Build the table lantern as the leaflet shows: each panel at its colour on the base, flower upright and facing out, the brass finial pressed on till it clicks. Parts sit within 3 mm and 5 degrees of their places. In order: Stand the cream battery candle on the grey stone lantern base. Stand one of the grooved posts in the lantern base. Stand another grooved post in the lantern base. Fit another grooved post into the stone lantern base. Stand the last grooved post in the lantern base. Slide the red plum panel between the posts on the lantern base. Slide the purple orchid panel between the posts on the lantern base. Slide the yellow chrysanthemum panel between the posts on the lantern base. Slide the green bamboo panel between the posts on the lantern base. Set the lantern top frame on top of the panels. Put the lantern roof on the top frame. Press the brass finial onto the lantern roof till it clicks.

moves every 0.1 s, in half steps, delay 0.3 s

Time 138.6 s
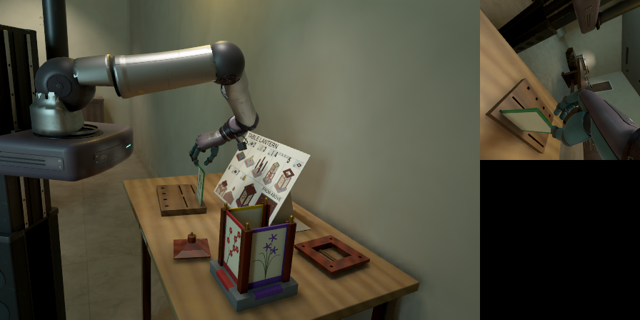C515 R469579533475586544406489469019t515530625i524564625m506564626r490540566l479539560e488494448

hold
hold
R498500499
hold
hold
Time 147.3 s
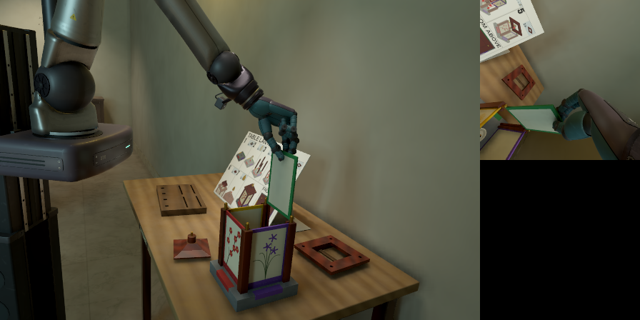C515 R526542430527586457588496548000t515539624i524554625m507554626r490543556l478542551e435431413

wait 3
R496500500500498500500
R496504500
R496508500i499496498m498492496
R498512499
R498512499
Ri499495498m500493497
hold
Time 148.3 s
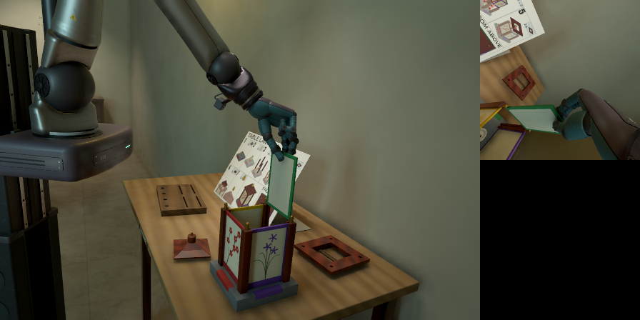C515 R526543430528586457587496549000t515540624i524554625m507553626r490543556l478542551e436431413

R498498499
R497498501
hold
hold
hold
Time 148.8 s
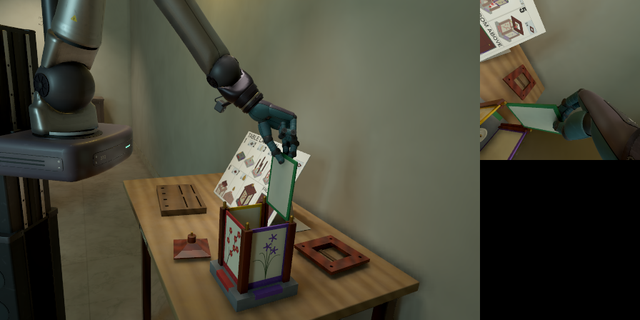C515 R527544430528586457587496549000t515540624i524555625m506554626r490543556l478542551e437432412

hold
R496492500
R496484500
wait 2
R498494499
hold
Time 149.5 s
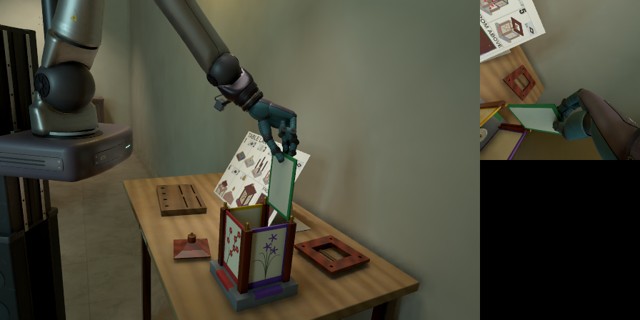C515 R526543430528586457587496549000t515540624i524555625m506554626r490543556l478542551e436432413

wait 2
R497498498498498499500
R496500500496496500500
R496500500493494500500t500513495m499492496
R496500500491494499500
hold
